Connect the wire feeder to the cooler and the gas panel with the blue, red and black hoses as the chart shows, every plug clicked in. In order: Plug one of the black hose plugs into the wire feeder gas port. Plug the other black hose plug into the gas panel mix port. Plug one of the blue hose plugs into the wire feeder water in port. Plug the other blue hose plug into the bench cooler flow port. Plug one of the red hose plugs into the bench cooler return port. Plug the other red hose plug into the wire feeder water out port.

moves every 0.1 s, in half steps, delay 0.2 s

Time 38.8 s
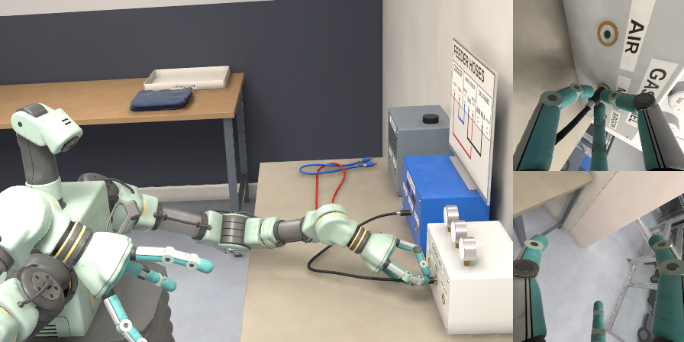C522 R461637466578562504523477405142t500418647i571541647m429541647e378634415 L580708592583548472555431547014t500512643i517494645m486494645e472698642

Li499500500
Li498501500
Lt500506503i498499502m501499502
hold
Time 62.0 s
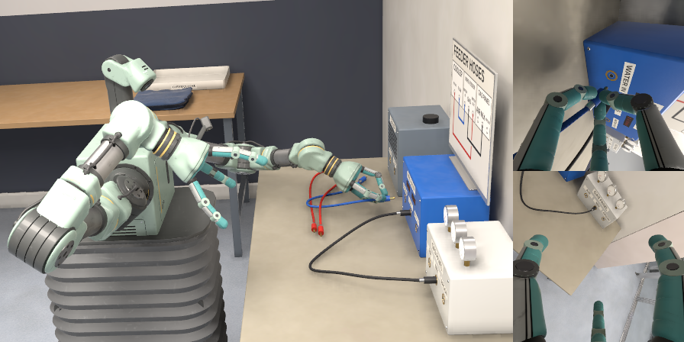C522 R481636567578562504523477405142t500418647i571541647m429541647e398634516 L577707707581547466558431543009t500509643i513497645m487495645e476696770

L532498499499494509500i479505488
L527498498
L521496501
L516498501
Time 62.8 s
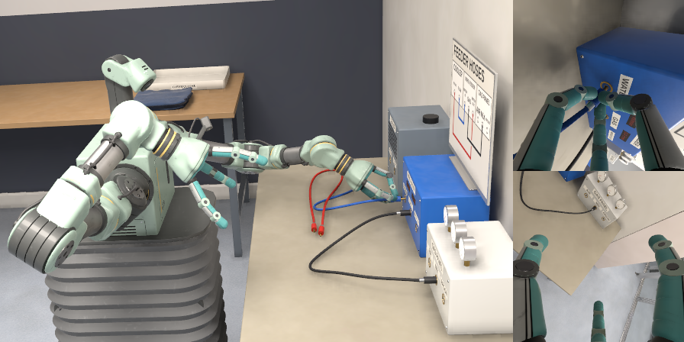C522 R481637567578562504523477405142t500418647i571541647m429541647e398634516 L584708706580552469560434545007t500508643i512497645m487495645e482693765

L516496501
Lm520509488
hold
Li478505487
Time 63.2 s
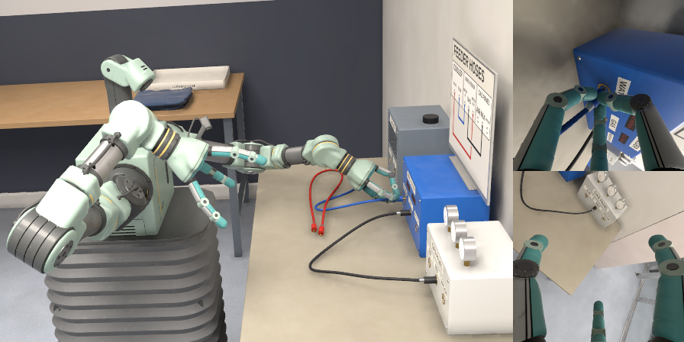C522 R481636567578562504523477405142t500418647i571541647m429541647e398634516 L586707706580552469560434545007t500507642i512496645m487495645e483693764

L506498499t500496498
Li477505487
Li477504487
L504498500t500498499i487504494m511505494
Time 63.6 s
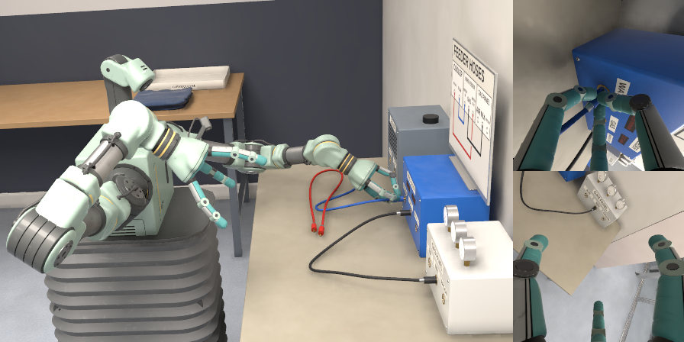C522 R481636567578562504523477405142t500418647i571541647m429541647e398634516 L586707706580552469561434545006t500507642i512496645m487494645e483693763

L500498500t500499500i499500500m501501500
L497498501t500501500i501500500m499500500
L496498500t500503500i502499500m498499500
L491500499t500504500
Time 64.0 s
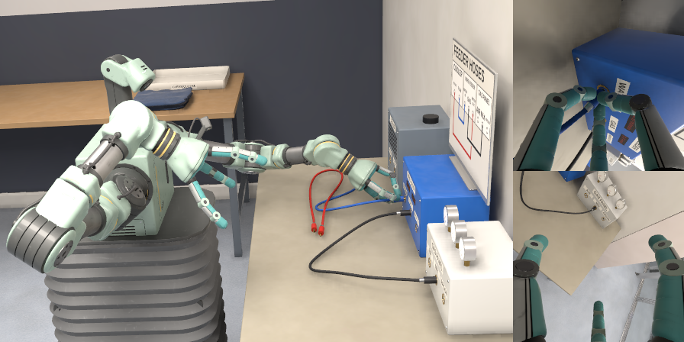C522 R481636567578562504523477405142t500418647i571541647m429541647e398634516 L586707706580552469560434545008t500507642i513495645m486494645e483693763

L485500498
L480502497i501499500e495498508
L476502497e492500509
L477504495i500499499m501500500
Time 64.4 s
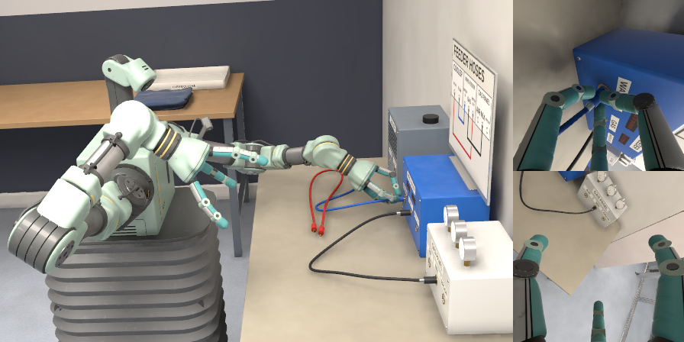C522 R482637567578562504523477405142t500418647i571541647m429541647e398634516 L586708706580552469560434545013t500510642i515495645m484493645e483693764

Lt500499500i499499499
hold
Lt500497499
Lt500506503i499499502m502500501
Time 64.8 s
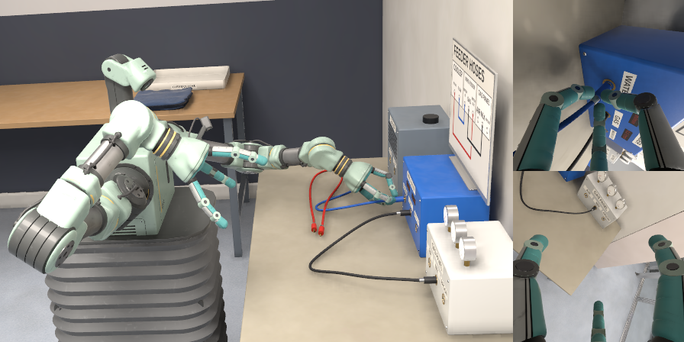C522 R481636567578562504523477405142t500418647i571541647m429541647e398634516 L583708705580552469560434545015t500513643i515494645m485493645e481693765

hold
Lt500506503i498499502
Lt500503501i496501501m503501501
Li496502500m504501500
Li495503500m504502500
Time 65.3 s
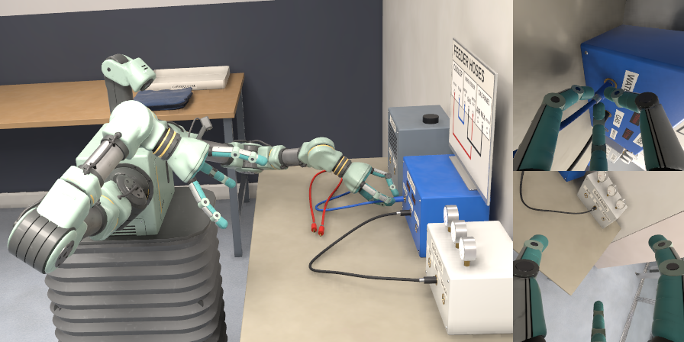C522 R481637567578562504523477405142t500418647i571541647m429541647e398634516 L582709705580552469560434545017t500518646i515492646m486493646e481694765

Li499501499m504502500
Lm502501500
Lt500493497i490506494m508505495
Lt500485493i480511487m517510488
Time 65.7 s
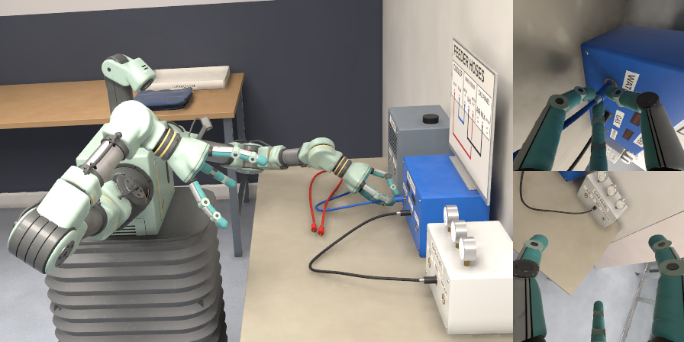C522 R481637567578562504523477405142t500418647i571541647m429541647e398634516 L583709705580552469560434545014t500520646i512493648m489494647e481694765

Lt500485493i479511487m517510488
hold
L499498502i481510488
L504498500
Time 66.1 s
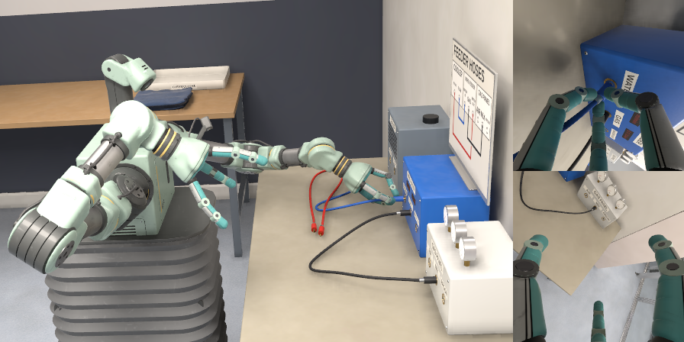C522 R481637567578562504523477405142t500418647i571541647m429541647e398634516 L583709705580552469560434545010t500517645i510495646m491495646e481694765

L509498501
L516498501t500486493i480511487m518510488
L521498501t500484492i478513484m520512485
L523498500t500483491i475514482m522514483
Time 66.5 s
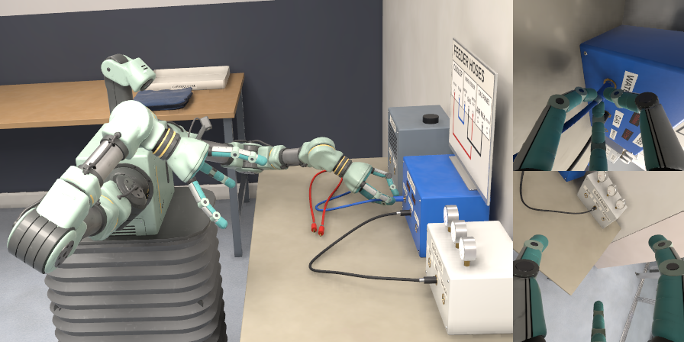C522 R481636567578562504523477405142t500418647i571541647m429541647e398634516 L583709705580552469560434545009t500517645i510495646m492495645e481694765

L526498500t500483491i474515481m523515482
L528498501
L528498501
hold
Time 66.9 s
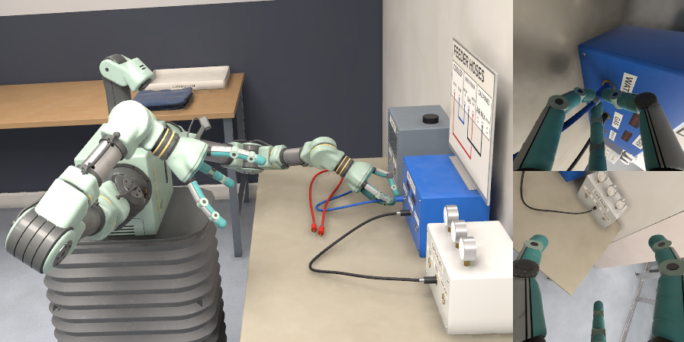C522 R481636567578562504523477405142t500418647i571541647m429541647e399634516 L584708705580552469560434545009t500514644i510493646m492492645e482693764

L521498501
hold
hold
L509500501
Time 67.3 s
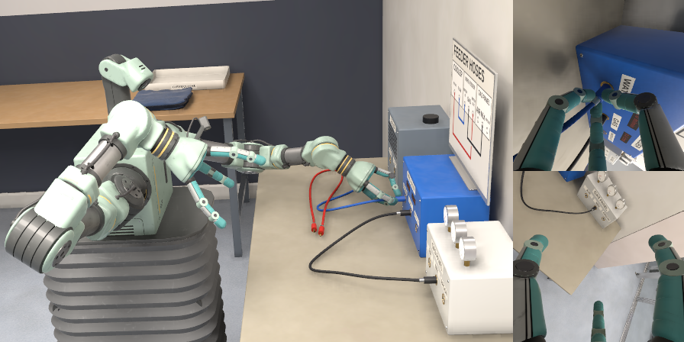C522 R481636567578562504523477405142t500418647i571541647m429541647e399634516 L585708705579552469561435545009t500514644i510492646m493492645e483693763

L497500501
L493500503
L492500502i475517481m522516483
Lt500490495i482512488m515512489
L497498501t500499499i497503496m501503497
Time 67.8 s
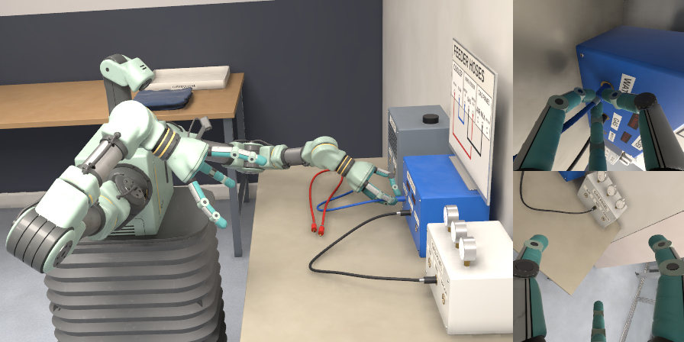C522 R481637567578562504523477405142t500418647i571541647m429541647e399634516 L585708705580552469560434545009t500514644i510493646m492492645e483693764

Lt500506502i508496500m490496501
Lt500506502i510495500m489495501
Lt500507502i510495501m488495502
Li505497501m494498501
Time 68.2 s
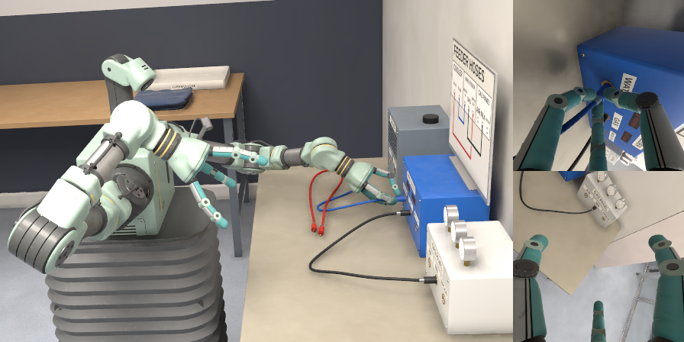C522 R481637567578562504523477405142t500418647i571541647m429541647e398634516 L584709705580552469560434545013t500517645i512493645m490493645e482694764

Lt500501500m499499500
Lt500499500i499500500m501500500
L496496502
L495492504
L490480512
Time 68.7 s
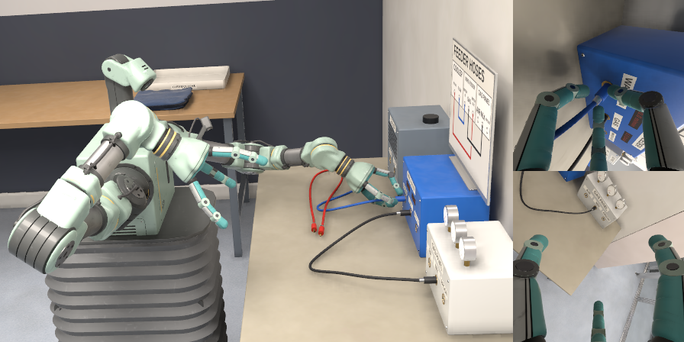C522 R481637567578562504523477405142t500418647i571541647m429541647e398634516 L584709705580552469560434545029t500523647i520489646m480489646e482693764

L478466519
L457450516
L435442506
L427446497
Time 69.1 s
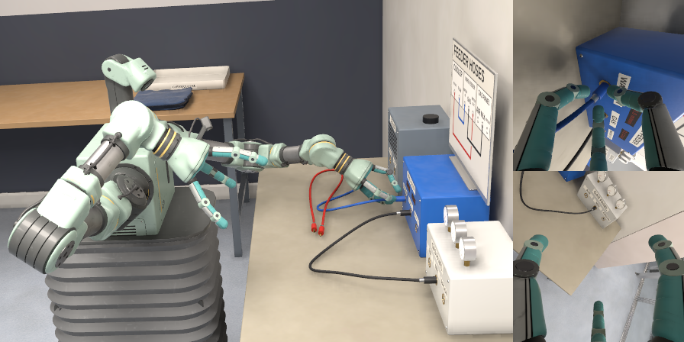C522 R481637567578562504523477405142t500418647i571541647m429541647e398634516 L584707706580552469560434545029t500522647i519489646m481489646e482693766

L433456491
L453472492
L473484495
hold
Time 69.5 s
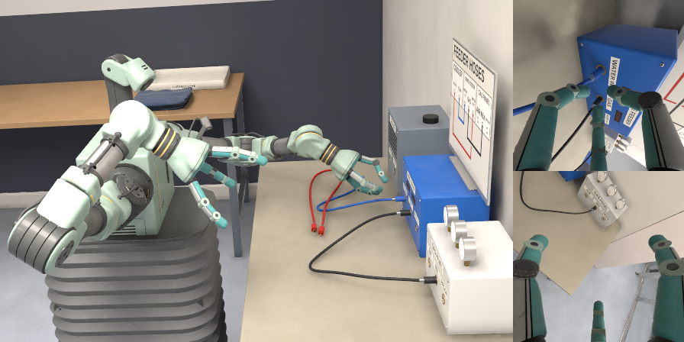C522 R481636567578562504523477405142t500418647i571541647m429541647e398634516 L574699707580552469560434545028t500522647i519489646m481489646e478689771

hold
hold
hold
B496499500
B487498501
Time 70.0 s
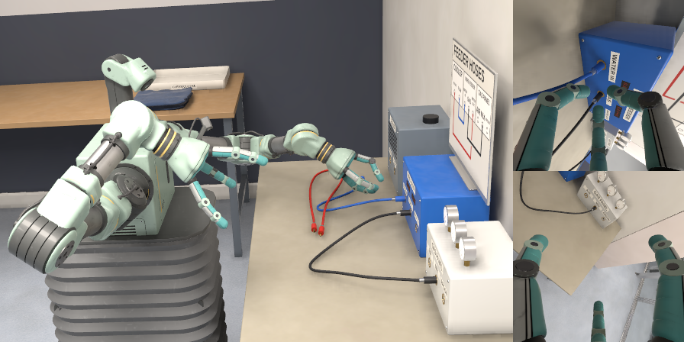C522 R481637567578562504523477405142t500418647i571541647m429541647e398634516 L571697706580552469560434545028t500522647i519489646m481489646e478689772

B477496501
L491492499501500498500 B477496501
hold
hold
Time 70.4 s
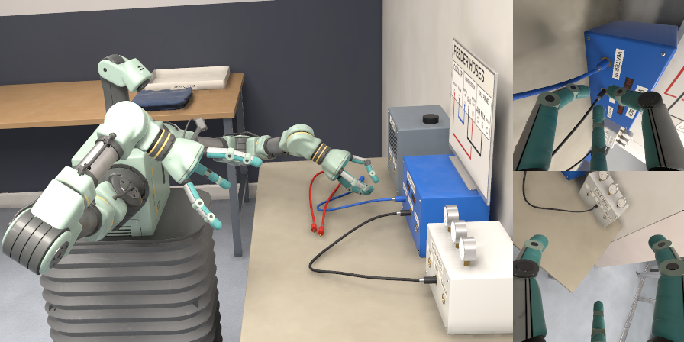C522 R477637567578563504523477405142t500418647i571541647m429541647e394634516 L566698706580552469560434545028t500522647i519489646m481489646e473689772

hold
hold
hold
hold
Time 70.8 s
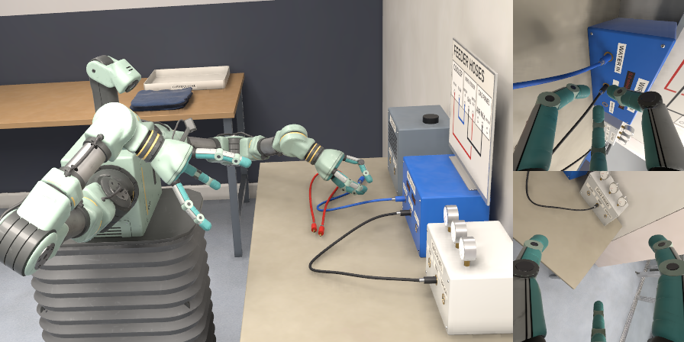C522 R475637566578562504523477405142t500418647i571541647m429541647e391634515 L564698705580552470560434545028t500522647i519489646m481489646e470689771

hold
hold
L502500501
L502500501
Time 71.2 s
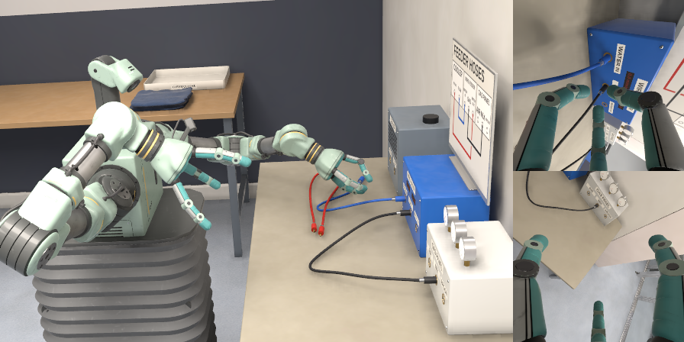C522 R473636567578562504523477405142t500418647i571541647m429541647e391634515 L563697705580552470560434545028t500522647i519489646m481489646e470689771

hold
hold
L496496502
L497496512503492502500
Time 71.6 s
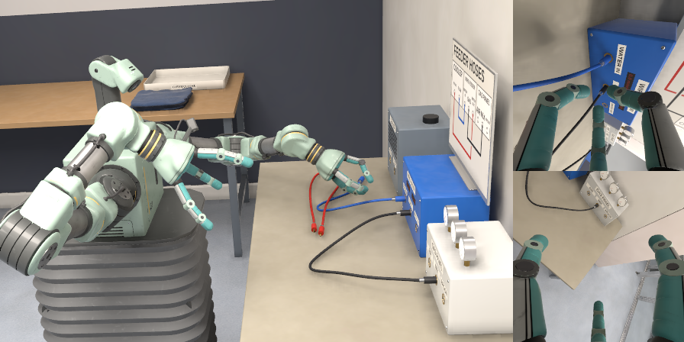C522 R474637566578562504523477405142t500418647i571541647m429541647e391634515 L564698705580552470560434545028t500522647i519489646m481489646e470689771

L498494525507486504500
L500490538510476506500e514454508
L499488547515472507500e518410521
L499486554516468508500e520368529
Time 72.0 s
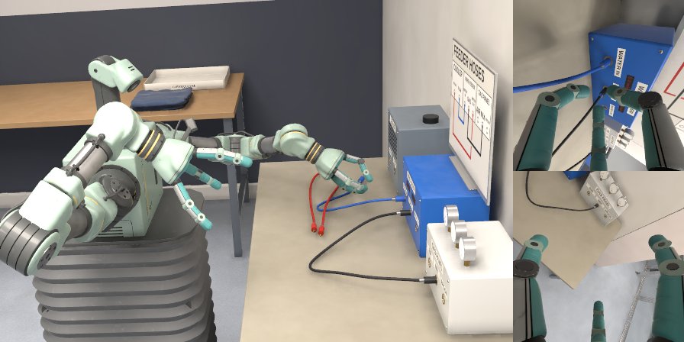C522 R474637567578562504523477405142t500418647i571541647m429541647e391634515 L563697707580553474559434546028t500522647i519489646m481489646e470688771

L498488563518464509500e521348523
L500488568517462511500e518352513
Re506500499 L500488575519458512500e520364498
L501486581520456513500e522384483
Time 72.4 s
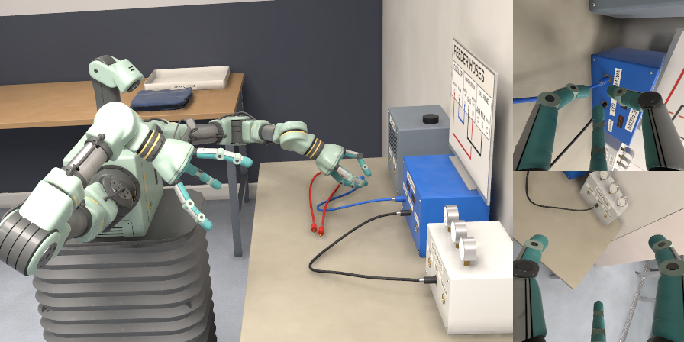C522 R474637567578562504523477405142t500418647i571541647m429541647e391634515 L564696714581557489555432549028t500522647i519489646m481489646e473673775

L500488583522452514500e521400478
L501488585522452514500e524420470
L500494583521452515500e525428464
L502498584520452517500e527432458
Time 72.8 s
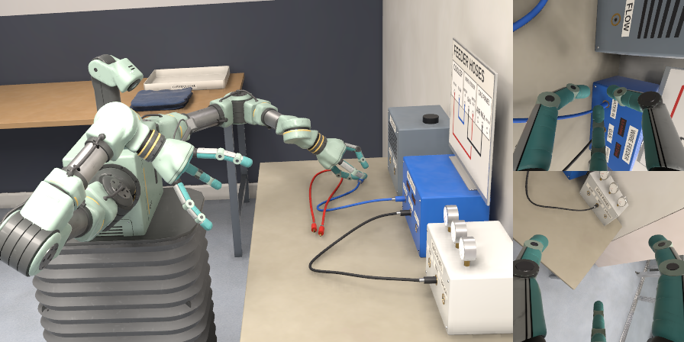C522 R474637566578562504523477405142t500418647i571541647m429541647e392634515 L564695727577563515547430554028t500522647i519489646m481489646e475654774

L503506582517452518500e532438449
L504512585516450520500e530446448
L502520584513450520500
L502526584512450522500
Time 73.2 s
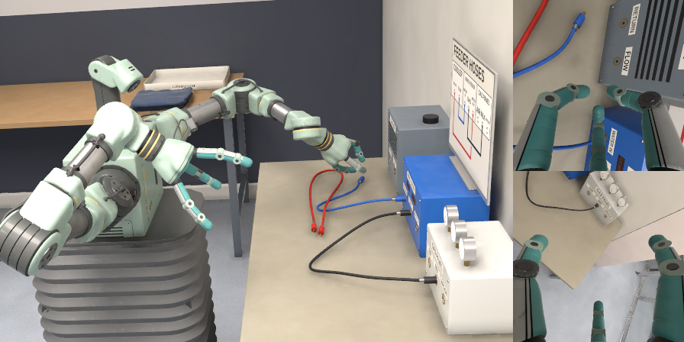C522 R474636567578562504523477405142t500418647i571541647m429541647e391634515 L564695740564566539539428558028t500522647i519489646m481489646e479643769

L503532582510452522500
L502534579508454524500
L502532568506460520500
L502526553507470516500
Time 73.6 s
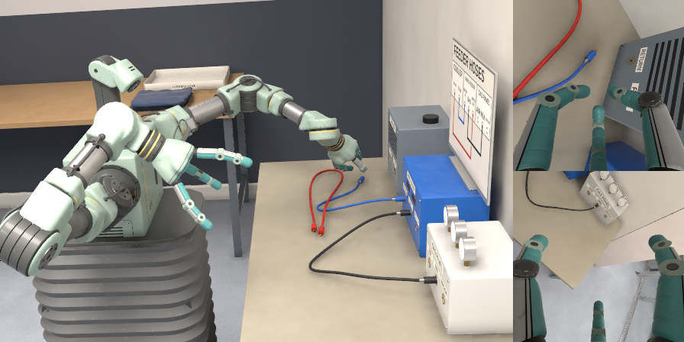C522 R474637566578562504523477405142t500418647i571541647m429541647e391634515 L564700753544569557531429562028t500522647i519489646m481489646e484640762

L499516535504480509500
hold
hold
hold
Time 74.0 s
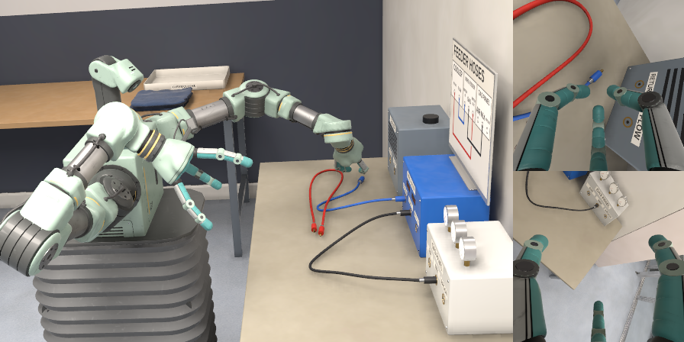C522 R474637566578562504523477405142t500418647i571541647m429541647e391634515 L564704761528571565527429565028t500522647i519489646m481489646e488642756

hold
L504512512506502499500
L512528526512504496500
L518546542519506493500
L522558552522506490500
